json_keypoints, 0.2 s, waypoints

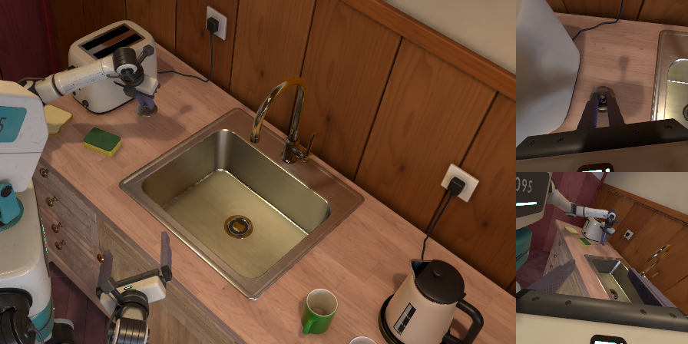R 341 -64 1120, 24 94 -24, 91 -14 38, 128. L 499 558 981, 28 30 -91, 73 -68 0, 19. Camera 195 -919 2351, 30 61 -74, 94 -32 11
{"right": {"points": [311.8, -176.3, 1149.6, 273.4, -53.5, 1092.1, 408.5, -73.8, 1148.9]}, "left": {"points": [465.4, 521.9, 1090.1, 513.3, 544.9, 980.8, 484.8, 571.3, 980.8]}}

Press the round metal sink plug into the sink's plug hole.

{"right": {"points": [311.8, -176.4, 1149.6, 273.4, -53.6, 1092.0, 408.5, -73.8, 1148.8]}, "left": {"points": [465.1, 520.5, 1090.5, 506.4, 549.6, 981.2, 491.5, 563.6, 981.2]}}
